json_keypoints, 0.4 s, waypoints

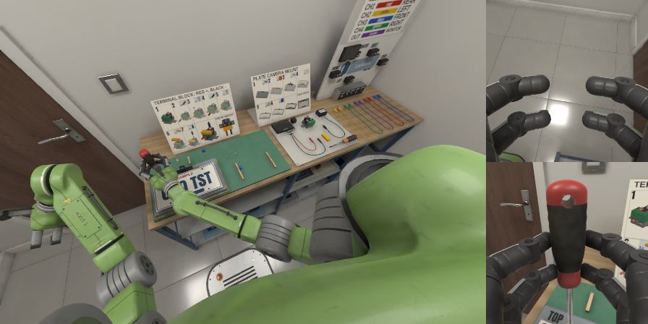R 582 169 218, 92 38 -6, 38 -92 -1, 25, tips 18 -19 146, 18 22 147, -18 19 146, -18 -16 146. L 435 499 216, -10 70 -71, 99 15 0, 30, tips 18 23 130, 18 -23 131, -18 -23 130, -18 23 130. Base. Camera 99 -27 759, 52 -22 -82, -39 -92 0
{"right": {"points": [471.5, 122.7, 225.1, 573.5, 189.4, 218.1, 590.7, 148.1, 217.7], "thumb": [18.3, -19.1, 145.6], "index": [18.4, 21.6, 147.4], "middle": [-18.4, 18.7, 146.2], "ring": [-18.4, -15.7, 145.6]}, "left": {"points": [447.5, 415.6, 301.2, 460.0, 503.0, 216.3, 410.8, 495.7, 216.1], "thumb": [18.4, 22.9, 130.3], "index": [18.4, -22.8, 130.7], "middle": [-18.4, -22.7, 130.4], "ring": [-18.4, 22.7, 130.5]}, "base": [0.0, 0.0, 0.000]}

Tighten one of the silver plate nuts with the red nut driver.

{"right": {"points": [464.8, 146.3, 225.5, 579.6, 183.6, 218.1, 585.2, 154.2, 217.9], "thumb": [18.5, 4.9, 135.5], "index": [18.4, -20.1, 122.7], "middle": [-18.4, -20.2, 122.5], "ring": [-18.4, 15.4, 131.5]}, "left": {"points": [447.5, 415.7, 301.1, 460.1, 503.2, 216.2, 410.7, 495.9, 216.0], "index": [18.4, -23.1, 130.0], "middle": [-18.4, -22.8, 130.3], "ring": [-18.4, 22.6, 130.4]}, "base": [0.0, 0.1, 0.000]}
